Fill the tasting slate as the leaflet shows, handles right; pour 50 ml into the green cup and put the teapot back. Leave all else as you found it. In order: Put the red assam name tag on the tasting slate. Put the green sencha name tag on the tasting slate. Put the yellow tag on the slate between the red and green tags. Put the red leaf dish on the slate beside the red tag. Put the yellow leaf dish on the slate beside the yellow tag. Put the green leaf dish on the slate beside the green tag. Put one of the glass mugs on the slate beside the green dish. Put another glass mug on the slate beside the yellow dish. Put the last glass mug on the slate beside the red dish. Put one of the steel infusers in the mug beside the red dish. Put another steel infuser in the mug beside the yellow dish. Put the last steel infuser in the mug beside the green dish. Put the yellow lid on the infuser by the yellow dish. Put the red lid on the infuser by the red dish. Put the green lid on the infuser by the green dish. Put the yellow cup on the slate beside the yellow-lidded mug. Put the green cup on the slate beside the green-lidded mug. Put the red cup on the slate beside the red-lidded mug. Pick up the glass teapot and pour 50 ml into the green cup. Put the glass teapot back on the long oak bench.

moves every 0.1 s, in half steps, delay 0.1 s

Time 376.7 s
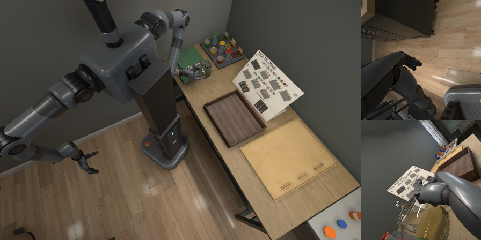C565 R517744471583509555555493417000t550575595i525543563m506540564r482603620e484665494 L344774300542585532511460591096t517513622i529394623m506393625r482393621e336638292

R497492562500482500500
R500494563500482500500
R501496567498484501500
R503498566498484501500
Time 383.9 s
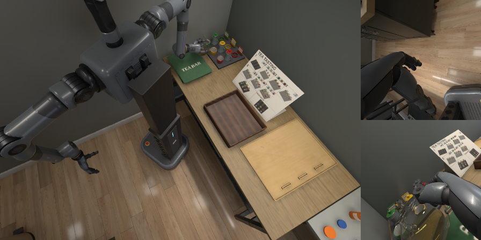C565 R522744530551538577585491449000t550575595i525542564m506540564r483601621e486645499 L344774300542585532511460591096t517513622i529394623m506393625r482393621e336638292

R501488502496500501500
R502484506493500504500
R503482508491500505500
R503480508491500503500
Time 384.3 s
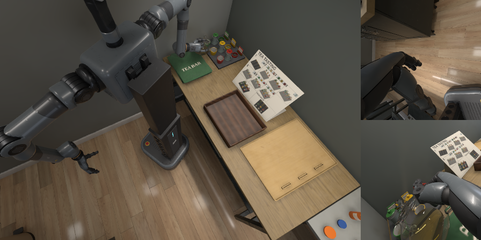C565 R522742531550543576586490449000t550575595i525542564m506540564r483601621e487640499 L344774300542585532511460591096t517513622i529394623m506393625r482393621e336638292

R503482508492500503500
R502486506494500502500
R499490504496500501500
R499492503
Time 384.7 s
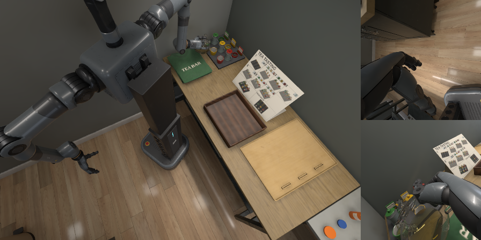C565 R523740532549548573586489450000t550575595i525542564m506540564r483601621e488636499 L344774300542585532511460591096t517513622i529394623m506393625r482393621e336638292

R500494500
R499498496
R498500494
R497504492506500498500
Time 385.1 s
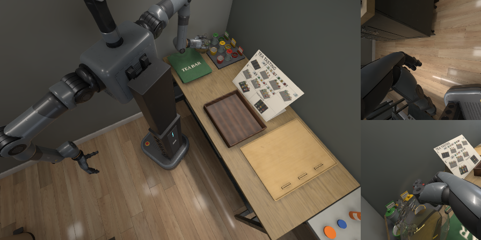C565 R523739533548549573586489450000t550575595i525542564m506540564r483601621e488636499 L344774300542585532511460591096t517513622i529394623m506393625r482393621e336638292

R497510491511500496500
R494512489511500496500
R494512489511500496500
R497506491
